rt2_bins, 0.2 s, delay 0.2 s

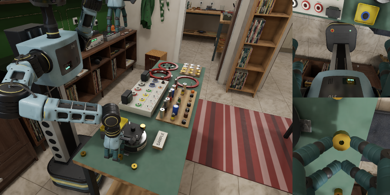R 502 -379 69, 1 0 -100, -4 -100 0, 18, tips 19 -17 131, 19 18 131, -19 6 127, -19 -7 127. L 412 0 510, 0 0 -100, 0 -100 0, 112, tips 19 66 131, 19 -66 131, -19 -66 131, -19 66 131. Base. Camera 702 -811 680, -14 82 -56, 98 19 3

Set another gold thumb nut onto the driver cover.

0 130 143 143 128 130 208 247 128 128 128 128 128 128 128 128 128 128 128 128 128 128 128 128 128 128 0 128 128 128 128 128 128 128 128 128 128 128 128 128 128 128
